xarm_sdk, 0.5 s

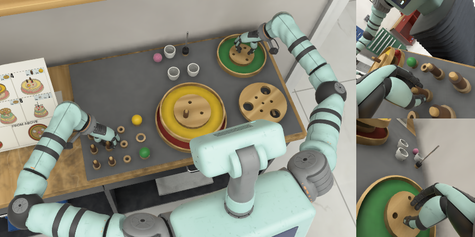R 661 -351 55, -1 -2 -100, 65 76 -3, 24, tips 12 21 105, 17 57 105, 3 58 105. L 476 238 48, 0 0 -100, 39 92 0, 11, tips 13 -27 104, 20 -51 105, 6 -52 105. Base. Camera -42 256 1226, 40 -20 -89, -36 -93 5
right.set_servo_cartesian([661.1, -351.2, 54.5, -178.5, 0.2, 139.3])
right.set_gripper_position(250)
right.move_thumb(12.4, 21.2, 104.8)
right.move_index(17.5, 57.2, 105.0)
right.move_middle(3.4, 57.7, 104.9)
left.set_servo_cartesian([475.9, 237.7, 47.8, 180.0, -0.1, 156.9])
left.set_gripper_position(120)
left.move_thumb(12.8, -27.4, 104.3)
left.move_index(20.5, -51.0, 105.2)
left.move_middle(5.6, -51.7, 104.8)
base.move(0.0, 0.0, 0.0)

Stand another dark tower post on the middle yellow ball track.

right.set_servo_cartesian([661.1, -351.2, 54.6, -178.5, 0.2, 139.3])
right.set_gripper_position(252)
right.move_thumb(12.3, 21.2, 104.8)
right.move_index(16.9, 57.3, 105.0)
right.move_middle(3.4, 57.8, 104.9)
left.set_servo_cartesian([479.7, 211.1, 86.0, 180.0, 0.0, 156.9])
left.set_gripper_position(0)
left.move_thumb(13.7, -35.7, 102.0)
left.move_index(19.5, -46.5, 103.9)
left.move_middle(5.5, -48.4, 103.5)
